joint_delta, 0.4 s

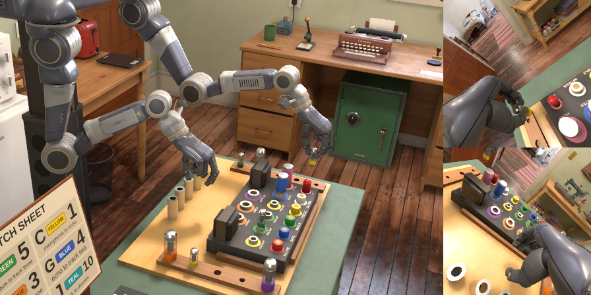R joints -16 1 -9 114 -12 -81 19, 396 -82 978, 1 0 -100, 100 7 1, 41, tips 15 19 124, 23 75 125, 6 75 125, -10 40 66, -22 39 59. L joints -1 45 -1 58 1 -67 -1, 656 181 1000, 0 0 -100, -100 4 0, 14, tips 15 -32 124, 24 -61 125, 6 -60 125, -10 -40 61, -21 -39 55. Torso joints 710. Base. Camera 894 -1287 1754, -30 83 -46, 93 37 6

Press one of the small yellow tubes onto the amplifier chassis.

R469377471541460570536499t500500500i500500500m500500500r500500499l500500500 L421497475581469416583486t500485496i499506498m500508497r500499497l500499497 B500500500
